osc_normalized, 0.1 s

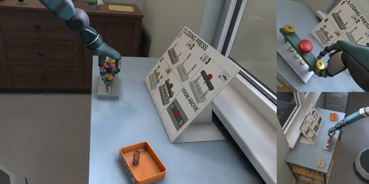R 629 -132 97, 0 0 -100, 97 -25 0, 15, tips 2 25 125, 28 66 126, 6 44 70. Camera 287 -837 502, 49 71 -51, 85 -51 10

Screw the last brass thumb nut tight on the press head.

[0.000, 0.000, 0.000, 0.000, 0.000, 0.000, 0.94, 0.014, 0.019, 0.001, -0.017, -0.021, -0.006, 0.000, 0.000, 0.000]
